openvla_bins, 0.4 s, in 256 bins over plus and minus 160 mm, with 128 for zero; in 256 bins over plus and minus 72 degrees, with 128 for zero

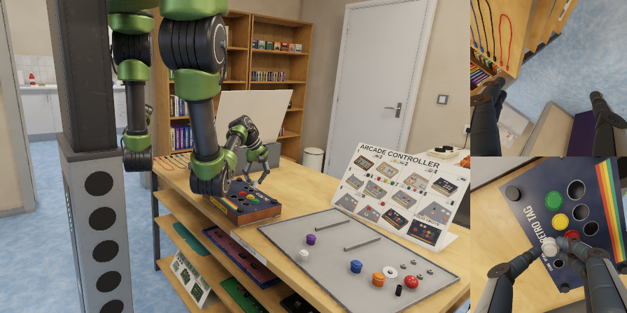R 84 100 1219, -4 96 28, -98 2 -21, 18, tips 0 -17 145, 12 19 146, -12 18 147. L -501 -23 1464, -20 64 74, -51 58 -63, 126, tips 0 75 145, 12 -74 147, -12 -74 147. Base. Camera 1366, 4 -96 -29

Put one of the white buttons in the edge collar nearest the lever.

111 121 165 129 118 124 8 128 128 128 128 128 128 128 128 128 128 128 128 128 128 128 255 128 128 128 128 128 128 128 128 128 128 128 128
